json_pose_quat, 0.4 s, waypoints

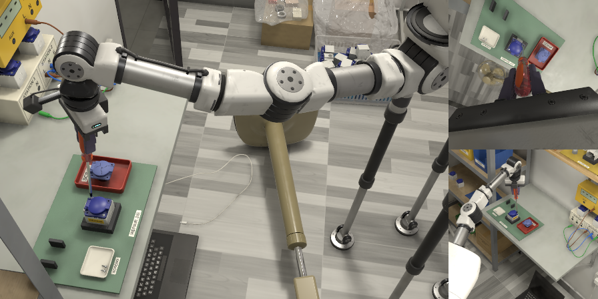R 957 -32 260, 13 -3 -99, 32 -95 7, 22. Base. Camera 883 662 1066, -18 -59 -79, -96 29 0
{"arm": {"position": [0.957, -0.032, 0.260], "rotation": [0.023, 0.984, 0.162, 0.063], "gripper": 0.022}, "base": [0.000, 0.000, 0.000]}

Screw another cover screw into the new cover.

{"arm": {"position": [0.958, -0.033, 0.260], "rotation": [0.047, 0.815, 0.576, 0.046], "gripper": 0.000}}
